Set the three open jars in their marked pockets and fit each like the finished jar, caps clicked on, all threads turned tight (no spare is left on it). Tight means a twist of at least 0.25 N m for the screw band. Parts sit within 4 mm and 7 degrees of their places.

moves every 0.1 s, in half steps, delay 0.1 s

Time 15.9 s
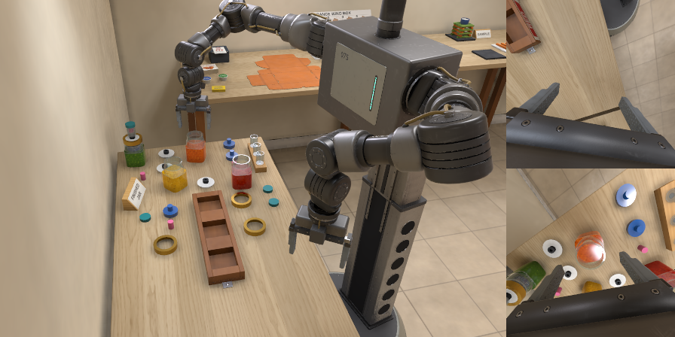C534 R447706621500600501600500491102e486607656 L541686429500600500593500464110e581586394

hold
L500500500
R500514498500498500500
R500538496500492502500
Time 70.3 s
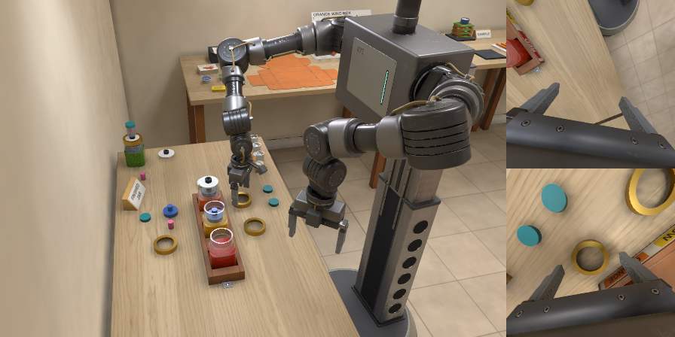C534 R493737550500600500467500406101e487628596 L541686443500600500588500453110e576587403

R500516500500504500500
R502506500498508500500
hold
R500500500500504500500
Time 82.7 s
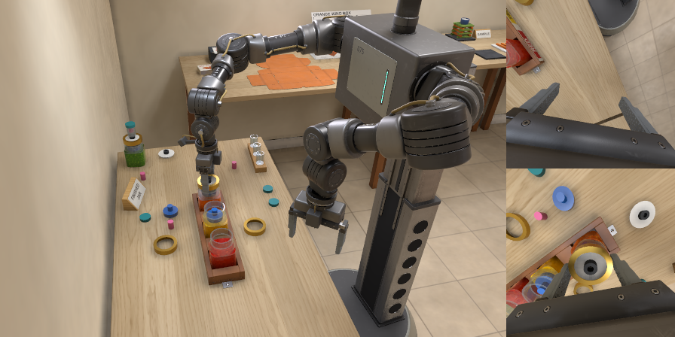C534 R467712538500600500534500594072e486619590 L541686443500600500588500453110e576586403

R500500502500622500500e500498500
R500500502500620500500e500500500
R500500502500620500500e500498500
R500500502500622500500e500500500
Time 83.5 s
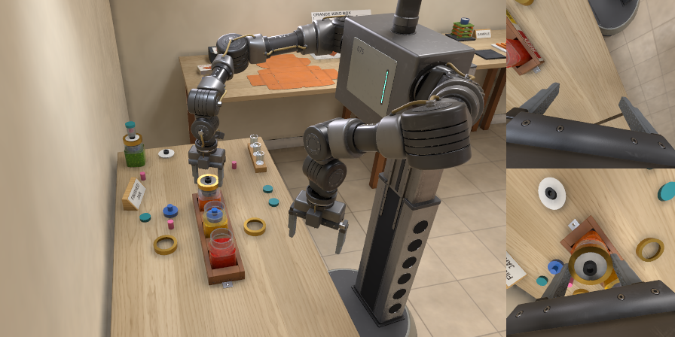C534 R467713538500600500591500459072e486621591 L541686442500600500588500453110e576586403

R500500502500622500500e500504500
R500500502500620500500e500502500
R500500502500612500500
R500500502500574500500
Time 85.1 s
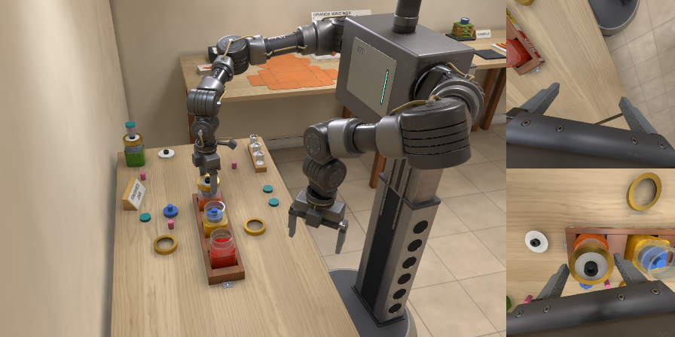C534 R467713538499600500563500422083e486619590 L541686443500600500588500453110e576586403

R500500502500380500500e498472492
R500500500500378500500
R500500500500378500500
R500500500500380500500e500470486
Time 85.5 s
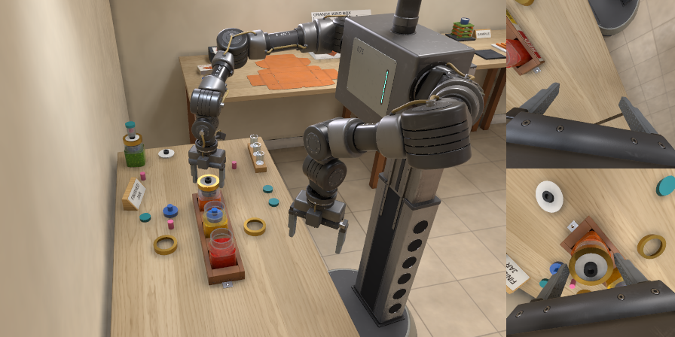C534 R467713538500600500600500493083e486614588 L541686443500600500588500453110e576586403

R500500500500380500500
R500498500500380502500
R502498500500380502500
R500500500500380500500e500484490
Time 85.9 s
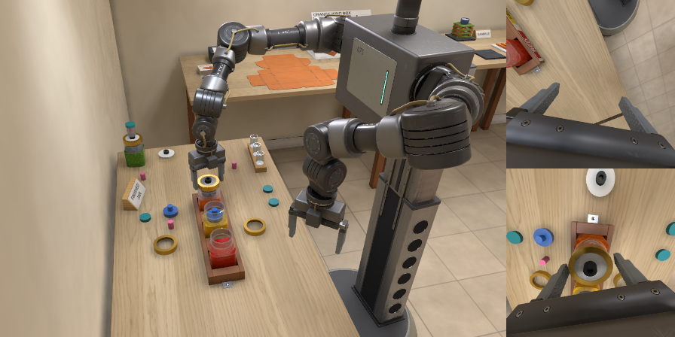C534 R466713538499600500574501568083e486608586 L541686443500600500588500453110e576586403

R500500500500378500500e500494496
R500500502500380500500e498502502
R502500502500380500500e498500502
R500500502500380502500e500502500 Le500502500
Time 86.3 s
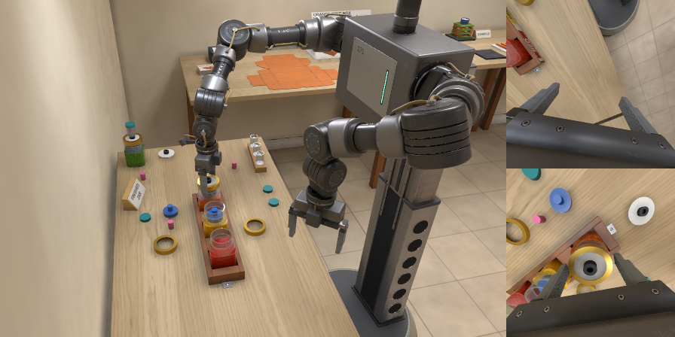C534 R467713538500600500500500600083e487608585 L541686443500600500588500453110e576586403

R500498500500380502500e500500500 Le500504500
R500498498500380500500e500500498
R500502500500380500500e500500498
R500500500500380500500e500502500
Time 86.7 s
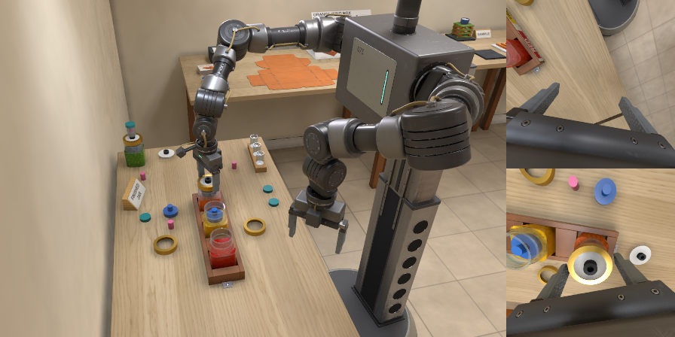C534 R467713538500600500427500568083e487608585 L541686443500600500588500453110e576587403

R500498500500380502500e498498502
R502502502500380500500e500502500
R500500502500380500500e500500500
R500498500500380500500e498502502
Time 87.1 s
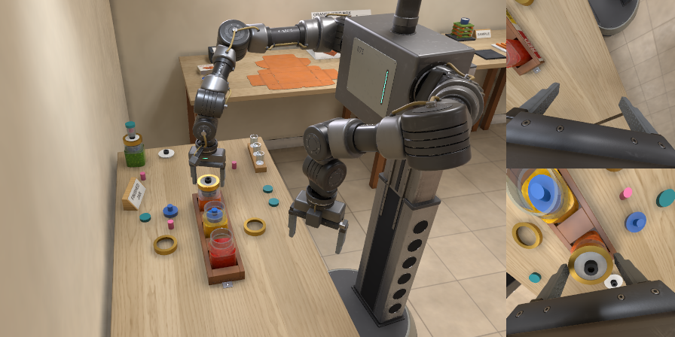C534 R467713538500600500400500494083e487608585 L541686443500600500588500453110e576586403

R500500500500378500500e500498498
R500500500500380500500e500498498
R500500500500380500500
R500500500500386500500
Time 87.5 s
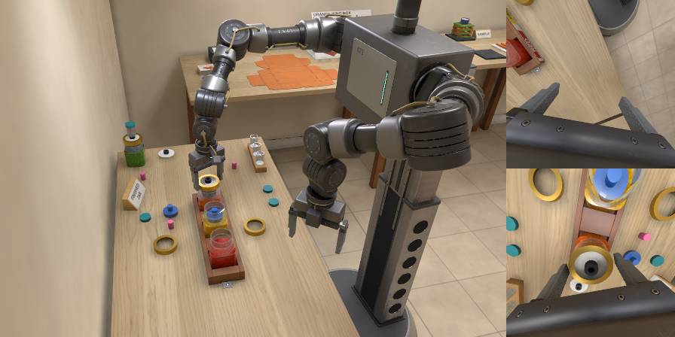C534 R467713538500600500437500423083e487607585 L541686443500600500588500453110e576587403

R500498500500424500500
hold
hold
R500502500500500500484
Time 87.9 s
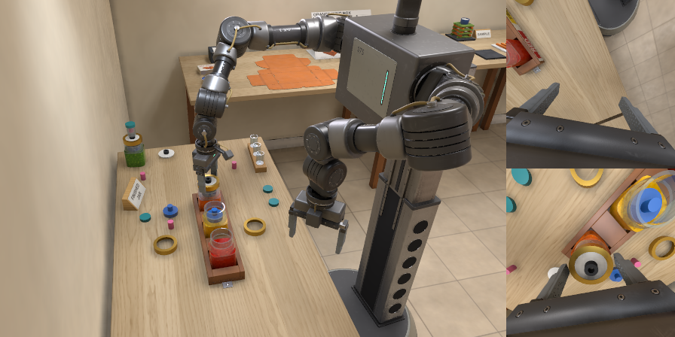C534 R467713538500600500466500406083e487605583 L541686442500600500588500453110e576587403

hold
hold
hold
hold
hold
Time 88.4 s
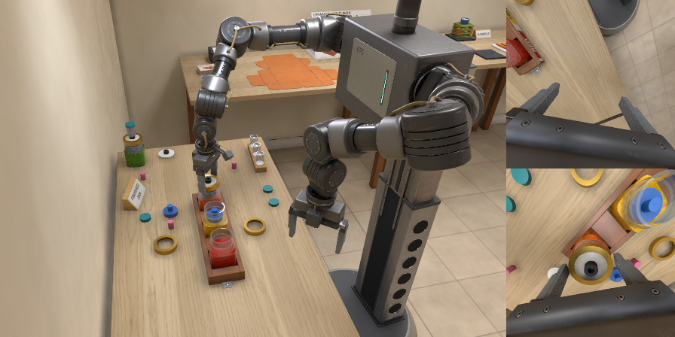C534 R466713538500600500466500406082e487605583 L541686443500600500588500453110e576587403

hold
hold
R502498502500508500500
R500500502500544500493
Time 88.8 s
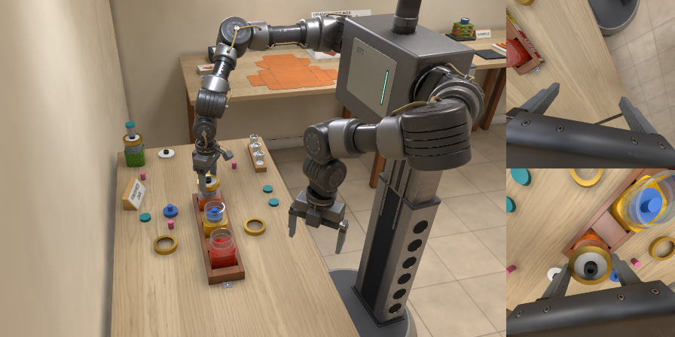C534 R466713538500600500465500406071e487605583 L541686443500600500588500453110e576587403

R500500502500586500504
R500500502500610500500
R500500502500616500500
R500500502500616500500
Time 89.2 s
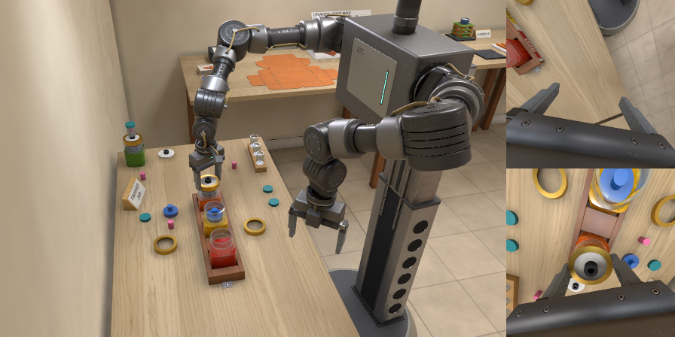C534 R466713538500600500415500447071e486610586 L541686442500600500588500453110e576587403

R500500502500618500500
R500500502500618500500
R500500502498618500500
R500500502498618500500
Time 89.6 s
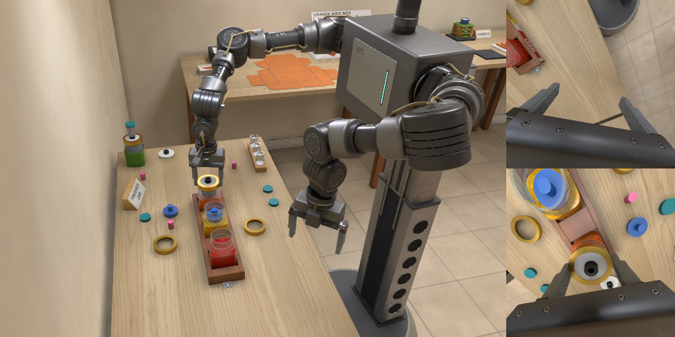C534 R467713538500600500403500524071e486615588 L541686442500600500588500453110e576587403

R500500500500616500500
R500500500500616500500
R500500500500616500500
R500500502500616500500e502510506
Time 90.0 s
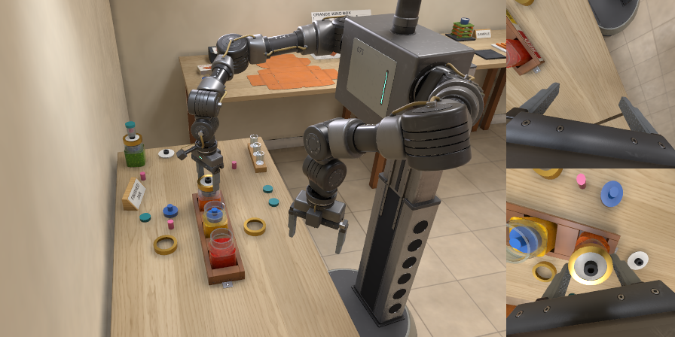C534 R467713538500600500449500586071e486621590 L541686442500600500588500453110e576587403

R500500502500618500500
R500500502500618500500e500500500
R500500502500618500500e498494498
R500500502500616500500
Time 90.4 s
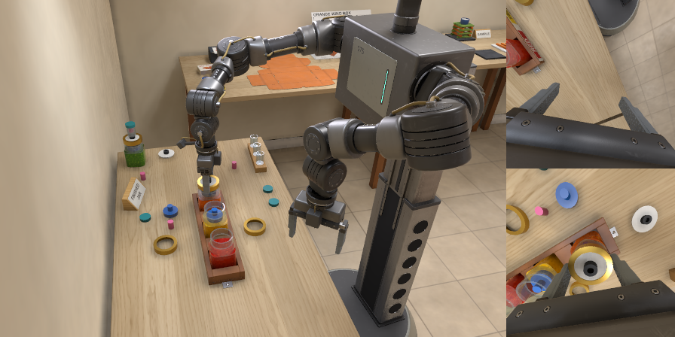C534 R467713538500600500525500597071e486622590 L541686442500600500588500453110e576587403

R500500502500618500500e498498498
R500498502500618500500
R500498502500616500500e498494498
R500498502500616500500
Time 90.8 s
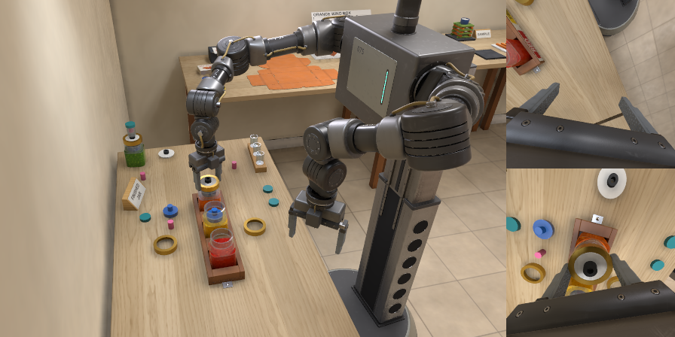C534 R467713538500600499587500549071e486622591 L541686442500600500588500453110e576587403

R500498502502616500500e500494496
R500498502502618500500e502496500
R502498500500612500490e498492494
R500500500500576500490
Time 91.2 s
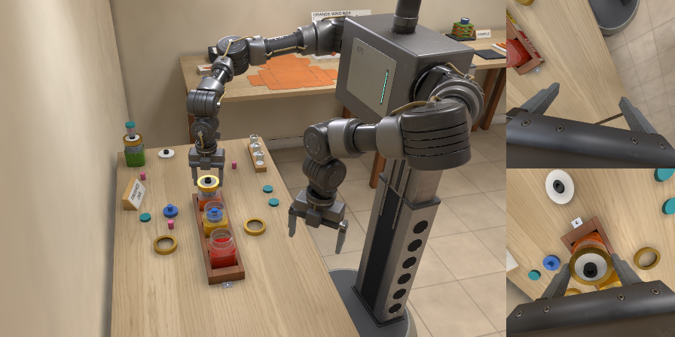C534 R467713538500600500597500476073e486621590 L541686443500600500588500453110e576587403

R500500500500536500490
hold
hold
hold
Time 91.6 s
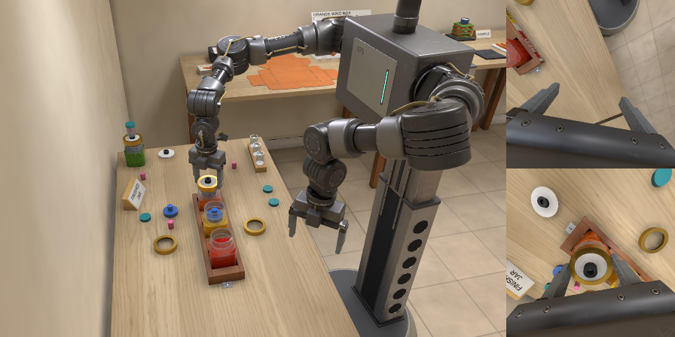C534 R467713538500600500593500462072e486621590 L541686443500600500588500453110e576587403

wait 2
R500500502500550500500e500498502
R500500502500594500500e500502502
R498500500500622500500e502502504
R498500500500618500500e500504498
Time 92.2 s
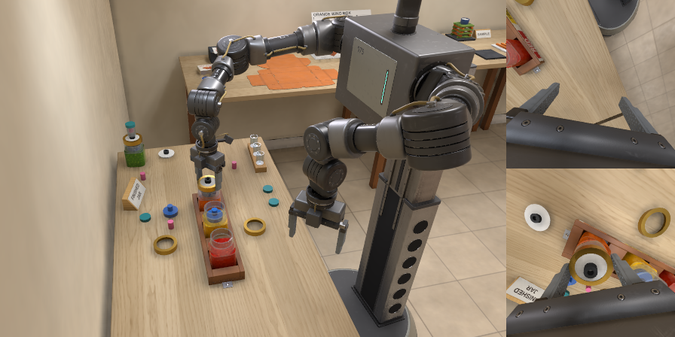C534 R467713538500600500565500424072e486622590 L541686443500600500588500453110e576587403

R498500502500582500500
hold
hold
hold
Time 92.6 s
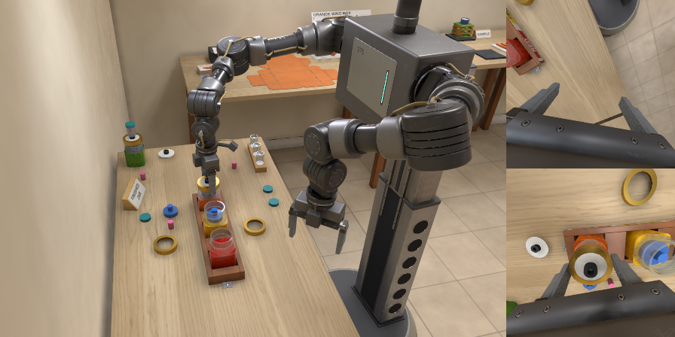C534 R467713538500600500536500407072e486622590 L541686442500600500588500453110e576587403

R498500504500504500514
hold
hold
hold
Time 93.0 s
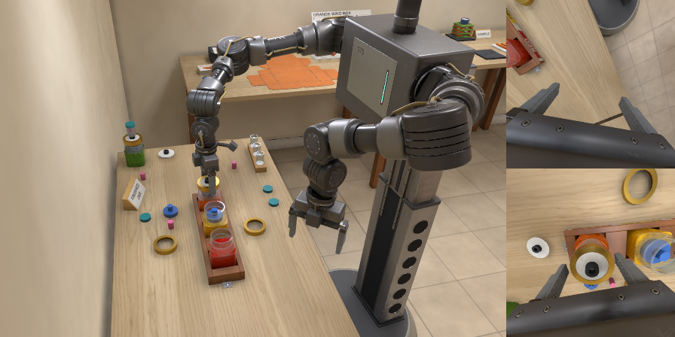C534 R466713538500600500535500406086e486622591 L541686443500600500588500453110e576587403

R502482498
R502452498e496456506
R508432514500494500500e491428522
R518434545500486500500e488424552
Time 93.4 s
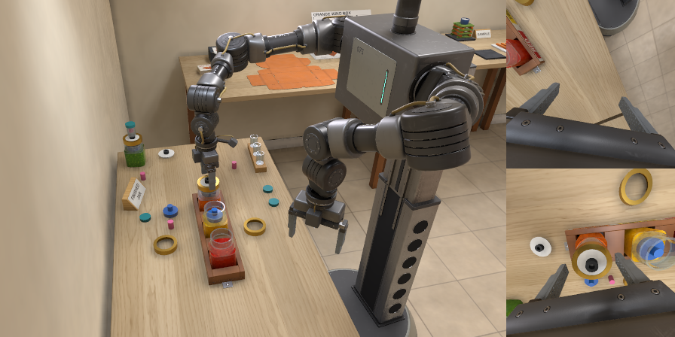C534 R467706539499600500535500406086e485615592 L541686442500600500588500453110e576586403

R533458577500476500474e491444584
R539486597500470500500
R542506608500466498500
R542516610500464498500
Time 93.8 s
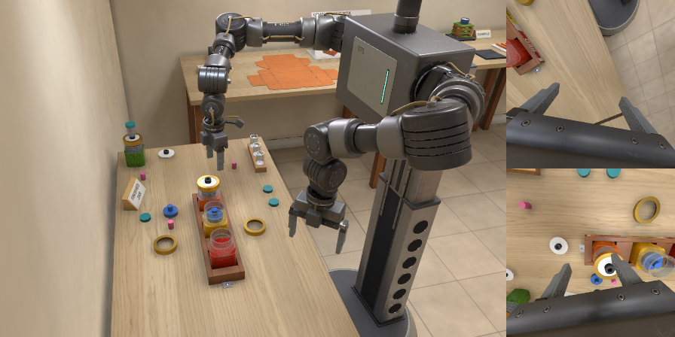C534 R474701556499600500552500415060e484608610 L541686443500600500588500453110e576587403

R542516608500464498500
R542514604500466500500
R544514604500466500500
R544514606502466500500e527500597
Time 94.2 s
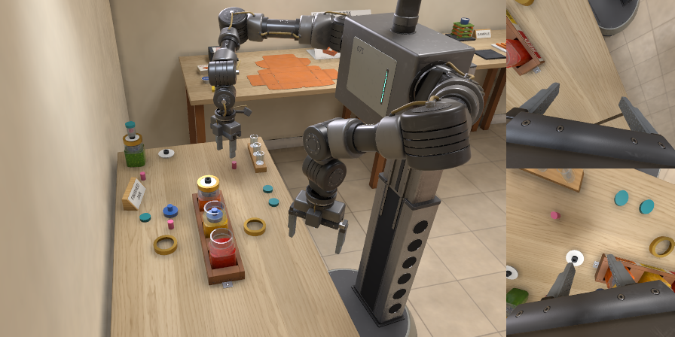C534 R482704577499600499571500430060e487609632 L541686442500600500588500453110e576587403

R544516608502466500500e531500593
R542514606500466500500
R542514606500466500500
R542514606500466498500
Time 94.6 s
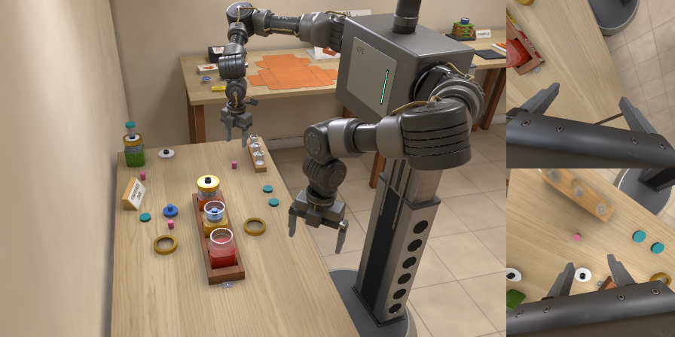C534 R490707598499600500585500448060e495609651 L541686443500600500588500453110e576587403

R544514608502464498500
R542514608502464500500
R542516604500466500500
R542516606500466500500
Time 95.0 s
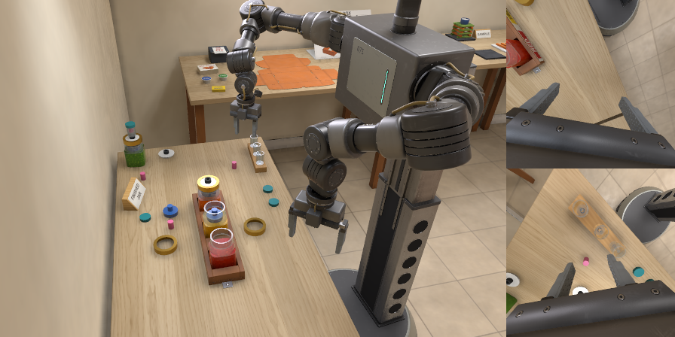C534 R499710618500600500595500470060e509611671 L541686443500600500588500453110e576587403

R541514597500468500500
R533510581500474500500
R520506551500482500500
R509502522
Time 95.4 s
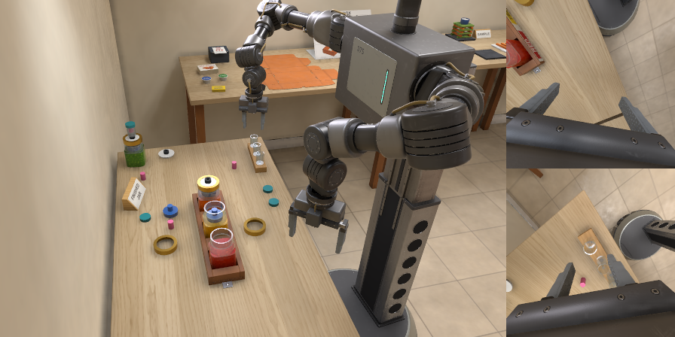C534 R505712635500600499599500488060e524612684 L541686443500600500588500453110e576587403

hold
R498500498
R498500500
R500504502
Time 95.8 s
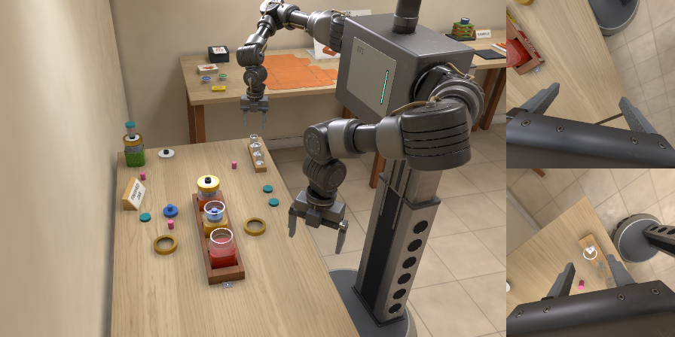C534 R505712635500600500599500489060e525612685 L541686442500600500588500453110e576587403

R500528502500496500500
R498554500500492500500
R496574498
R496576498
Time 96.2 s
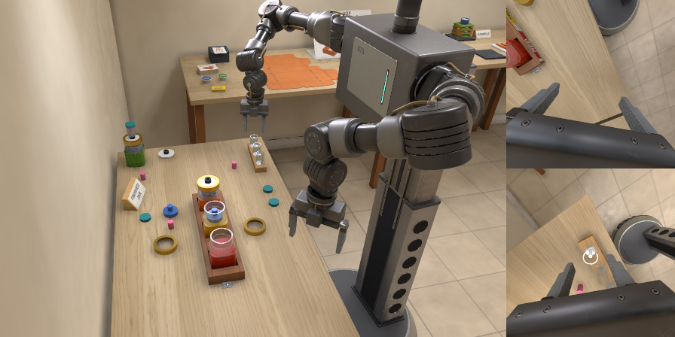C534 R505721635500600500600500492060e522616682 L541686443500600500588500453110e576587403

R498564500
R502544500500500502468
R502522500500504502500
R502506500500508502500
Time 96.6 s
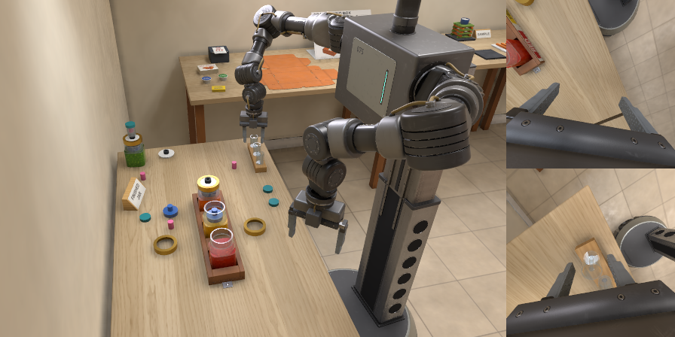C534 R505731635500600500600500492053e519620679 L541686443500600500588500453110e576587403

R500500500500506500500
hold
R498500500500500500495
hold
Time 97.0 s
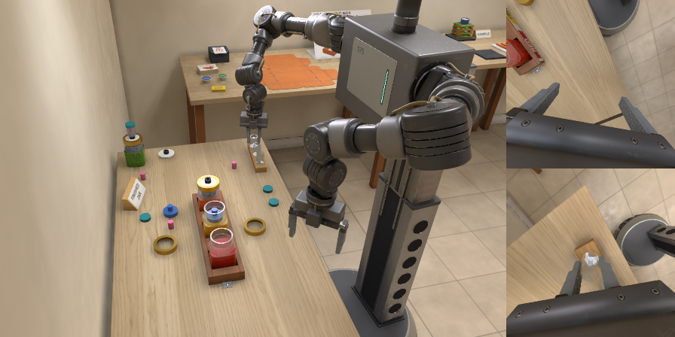C534 R505731635500600500599500489031e519620679 L541686443500600500588500453110e576587403

hold
hold
hold
R500464500
R500428498
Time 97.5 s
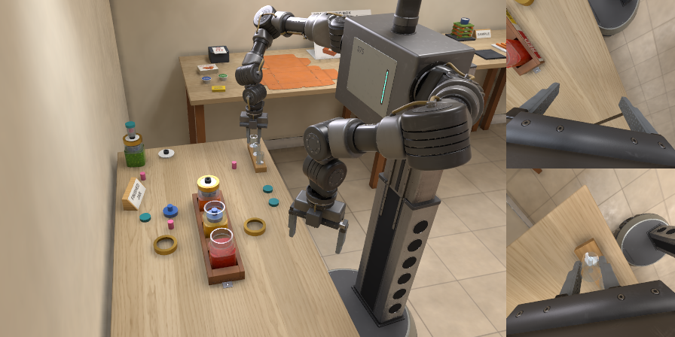C534 R505729635500600500599500489031e520619680 L541686443500600500588500453110e576587403

R496398488500498500500
R493394474500492498500
R478412443500482498500
R465436415502472500500e426472441
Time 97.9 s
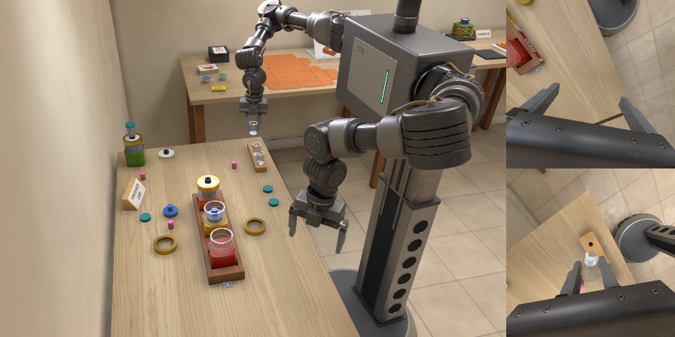C534 R503710630500600499600500494031e521613682 L541686443500600500588500453110e576587403

R456460392502466500500
R454470386502464500500
R454476386500464498500
R458476388500464500500
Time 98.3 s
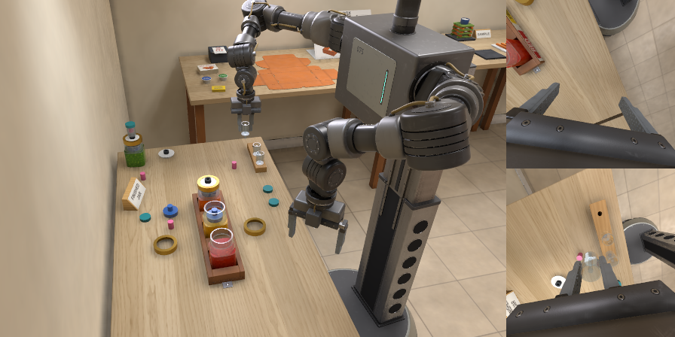C534 R494703609500600500598500518031e503609663 L540686442500600500588500453110e576587403

R458476388498464500500
R456476388498464502500e444476390
R454478388498464500500e452478390
R454478388500464500500
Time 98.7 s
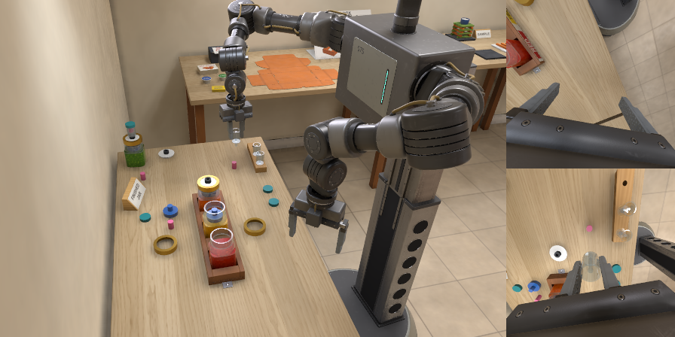C534 R486699587500600500591500542031e491605642 L541686443500600500588500453110e576586403

R456478388500464500500
R456476386500464502500e472470387
R456476388500464502500e480462381
R456476390500464502500e488466384
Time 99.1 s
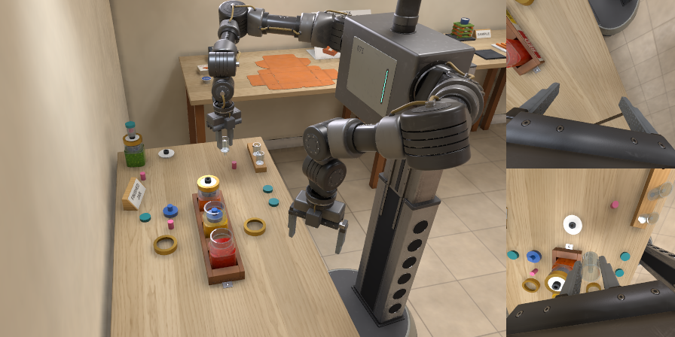C534 R477694565500600500578500563031e485600619 L541686443500600500588500453110e576586403

R454478388498464500500e496480386
R456482390498464500500e502488388
R461486407500470500500e507488398
R470490427500476502500e509494418
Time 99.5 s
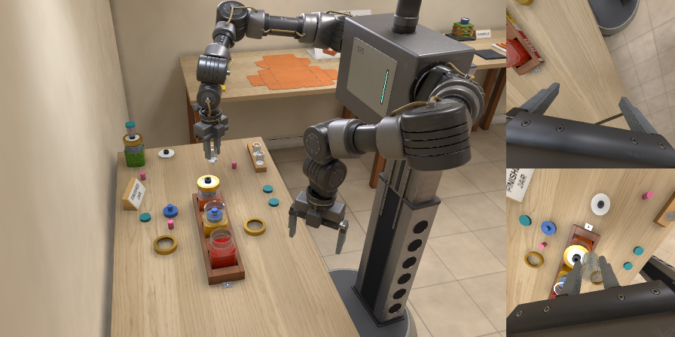C534 R468691544501600500561500579031e485597597 L541686442500600500588500453110e576587403

R483496457500486502500
hold
R500500502
hold
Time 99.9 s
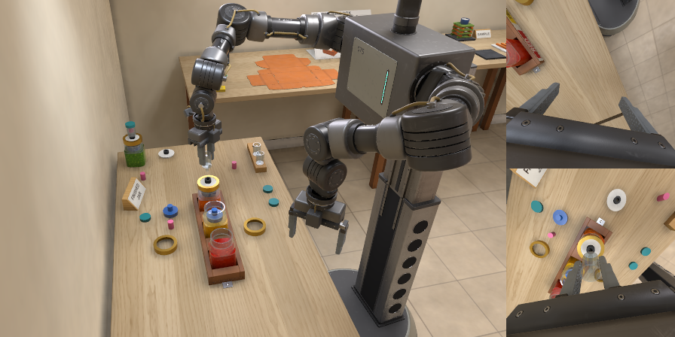C534 R466690538500600500556500583031e486597591 L541686442500600500588500453110e576587403

hold
hold
R502520498
R502538496
